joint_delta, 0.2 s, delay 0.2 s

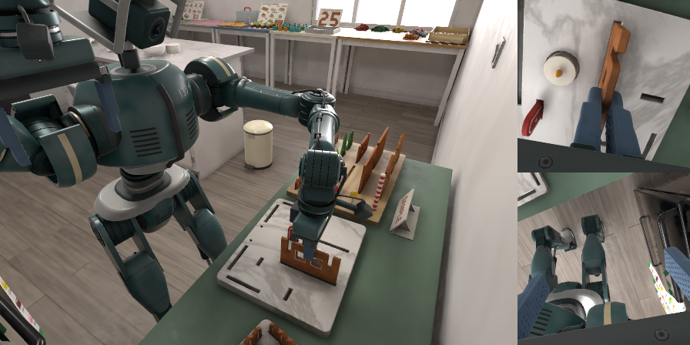R joints 157 56 -106 113 -39 112 -118, 270 -239 393, 0 0 -100, 0 -100 0, 110. L joints 87 15 -86 78 86 -93 73, 509 37 90, 0 1 -100, 18 -98 -1, 6. Torso joints 365. Base. Camera 700 -355 573, -54 64 -55, 77 64 -1

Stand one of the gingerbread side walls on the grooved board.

L489500496500491509499494
